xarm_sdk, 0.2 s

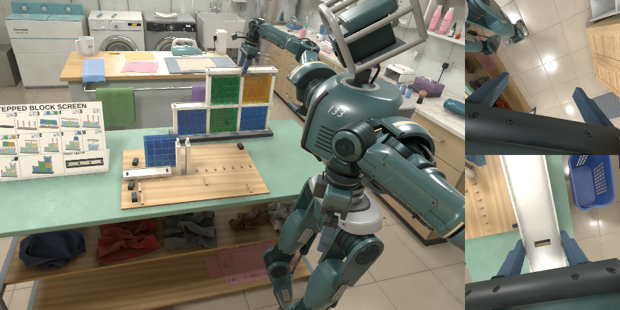R 130 -770 362, 25 1 -97, 4 -100 0, 58. L 238 302 373, 0 -1 -100, 57 82 -1, 110. Base. Camera 588 738 855, -24 -81 -53, -97 24 7
right.set_servo_cartesian([129.9, -770.3, 361.7, 180.0, -14.4, 2.5])
right.set_gripper_position(445)
left.set_servo_cartesian([238.3, 302.3, 373.2, -179.7, 0.1, 145.5])
left.set_gripper_position(850)
base.move(0.0, 0.0, 0.0)

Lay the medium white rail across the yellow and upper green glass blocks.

right.set_servo_cartesian([129.9, -770.3, 356.7, 179.9, -14.5, 2.5])
right.set_gripper_position(368)
left.set_servo_cartesian([238.3, 302.4, 373.4, -179.7, 0.2, 145.5])
base.move(0.2, 0.0, 0.0)
